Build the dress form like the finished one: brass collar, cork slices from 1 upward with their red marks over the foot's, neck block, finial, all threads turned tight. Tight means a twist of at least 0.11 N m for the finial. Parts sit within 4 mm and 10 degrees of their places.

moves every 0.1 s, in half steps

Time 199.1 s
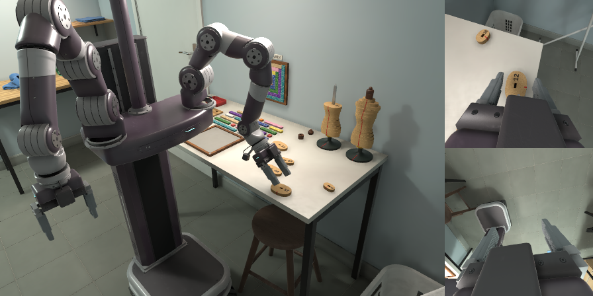C529 R402630398500600500425500434094e400518441 L544674496549574454432500427064e525563518

hold
hold
L501514502
L503530500500502500500
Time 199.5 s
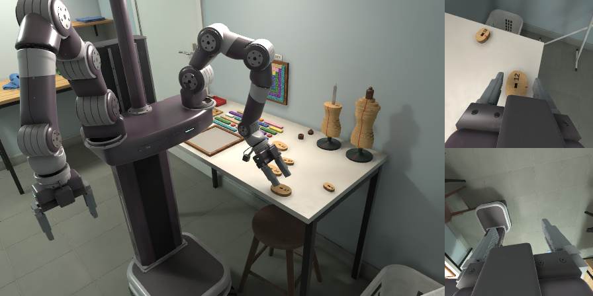C529 R402630398500600500425500434094e400518441 L544677496549574454432500427064e525564518

L503538500
L501536502
L500530503
L498522501
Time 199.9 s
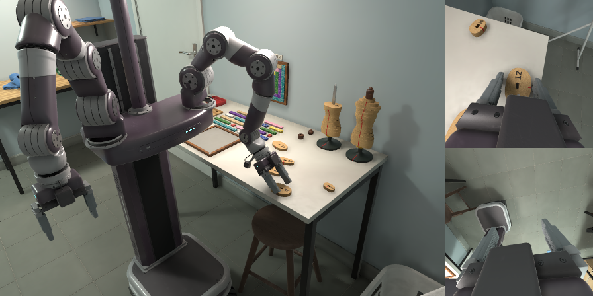C529 R402630398500600500425500434094e400518441 L545684496548574454431500428064e528572518

L497514502
L498506501
L500502503
hold
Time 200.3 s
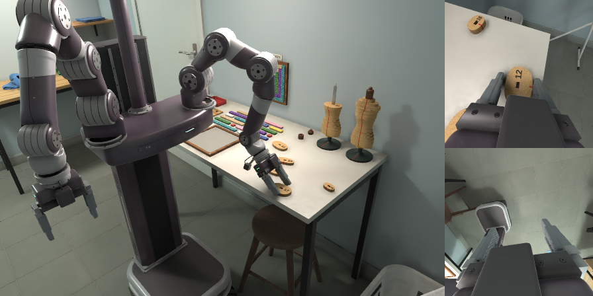C529 R402630398500600500425500434094e400518441 L545686496549574454431500427064e528574518

hold
L498498501500500500482
hold
hold
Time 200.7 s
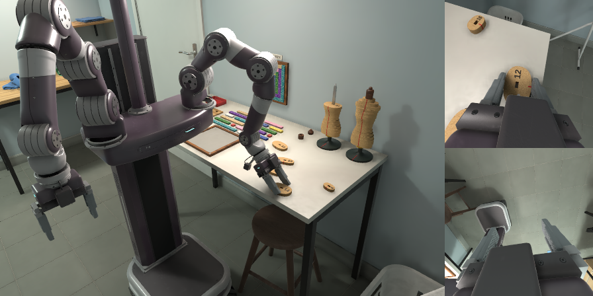C529 R402630398500600500425500434094e400518441 L545686496548574454431500427056e528574518

hold
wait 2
L498478501
L500452503
L507424509494496502500
